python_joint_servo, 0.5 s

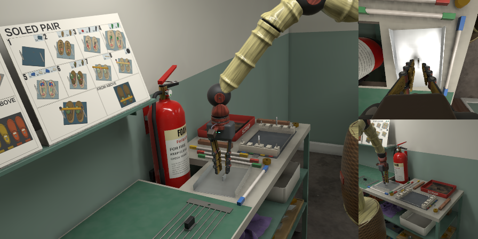R joints -11 25 33 81 0 39 113, 631 113 53, 1 0 -100, -98 22 -1, 22. Torso joints 211. Base. Camera 462 1263 645, 25 -91 -32, -97 -23 -9
arm.servo_j([-0.186, 0.442, 0.582, 1.422, -0.003, 0.685, 1.978])
arm.gripper.move(0.022)
torso.move(0.211)
base.move(0.000, 0.000, 0.000)

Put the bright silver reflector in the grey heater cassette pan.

arm.servo_j([-0.184, 0.470, 0.601, 1.416, 0.000, 0.640, 1.968])
